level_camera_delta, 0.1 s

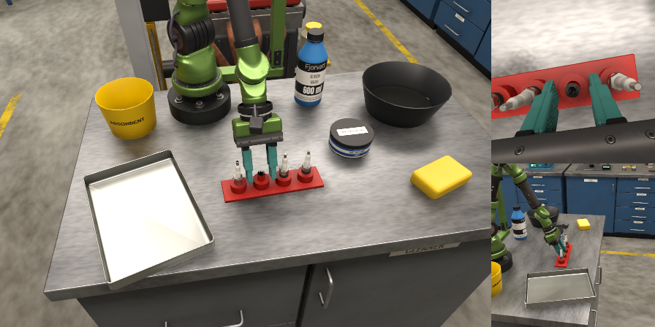R 22 570 532, 8 91 -40, -98 0 -19, 40. Camera 609, -1 71 70, 100 2 0

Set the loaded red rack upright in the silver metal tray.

R500508500
